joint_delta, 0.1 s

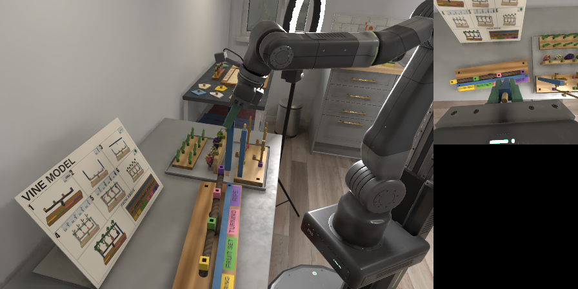R joints 14 5 87 -7 69 19, 445 -188 358, 29 -19 -94, -53 -85 1, 17. Torso joints 408. Base. Camera 742 434 692, -34 -79 -51, -93 37 4

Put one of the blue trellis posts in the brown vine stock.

R420544450481515574483 B500500500
